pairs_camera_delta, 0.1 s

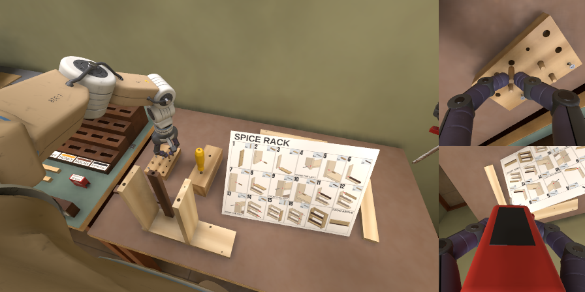R 360 -29 304, 12 49 86, -80 -47 37, 34, tips 0 -27 145, 0 24 146. L -200 29 828, -10 59 80, -84 39 -39, 3, tips 0 10 146, 0 -10 147. Base. Camera 713, 0 -67 -74

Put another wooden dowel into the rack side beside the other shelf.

R: position x=+0 y=+0 z=-1 rotation rx=+0.1 ry=+0.0 rz=+0.0 grip=-15 thumb thumb_x=+0 thumb_y=+39 thumb_z=-19 index index_x=+0 index_y=-52 index_z=-36 | L: position x=+6 y=-11 z=-24 rotation rx=-0.6 ry=+0.2 rz=-0.5 grip=-3 thumb thumb_x=+0 thumb_y=-6 thumb_z=-3 index index_x=+0 index_y=+10 index_z=-4 | base forward=+0 left=+0 turn_left=+0.0
